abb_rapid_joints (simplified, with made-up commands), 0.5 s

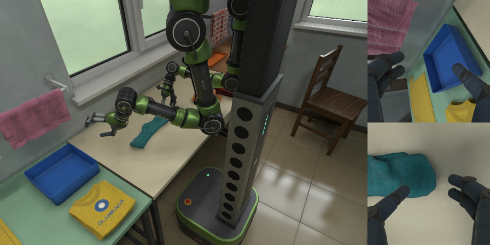R joints -16 -6 106 38 -88 109, 412 -55 209, 0 0 -100, 0 -100 0, 57, tips 0 -38 146, 12 36 147, -12 37 147. L joints 38 -21 136 10 -92 1, 415 435 376, 78 45 -44, -29 -37 -88, 70, tips 0 44 146, 12 -44 147, -12 -43 147. Torso joints 658. Base. Camera -327 809 979, 46 -63 -62, -82 -57 -3
T_ROB_R: MoveAbsJ [-15.9,-5.8,105.9,38.4,-87.7,108.7], v10, fine, tool0;
T_ROB_R: g_MoveTo 56.9;
T_ROB_R: Set_thumb [0.0,-37.5,146.0];
T_ROB_R: Set_index [11.5,36.5,146.8];
T_ROB_R: Set_middle [-11.5,36.5,146.9];
T_ROB_L: MoveAbsJ [37.9,-20.6,136.4,9.7,-92.4,0.7], v10, fine, tool0;
T_ROB_L: g_MoveTo 70.4;
T_ROB_L: Set_thumb [0.0,44.1,145.7];
T_ROB_L: Set_index [11.5,-43.5,146.8];
T_ROB_L: Set_middle [-11.5,-43.3,146.6];
Set_torso [657.5];
Set_base [0.0,0.0,0.0];

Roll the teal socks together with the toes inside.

T_ROB_R: MoveAbsJ [-16.6,-6.3,102.4,38.5,-84.1,106.7], v50, fine, tool0;
T_ROB_R: g_MoveTo 51.4;
T_ROB_R: Set_thumb [0.0,-35.1,145.5];
T_ROB_R: Set_index [11.5,33.7,146.2];
T_ROB_R: Set_middle [-11.5,33.8,146.3];
T_ROB_L: g_MoveTo 70.0;
T_ROB_L: Set_thumb [0.0,43.9,145.3];
T_ROB_L: Set_index [11.5,-43.8,146.7];
T_ROB_L: Set_middle [-11.5,-43.7,146.6];
Set_base [0.0,-0.2,0.0];
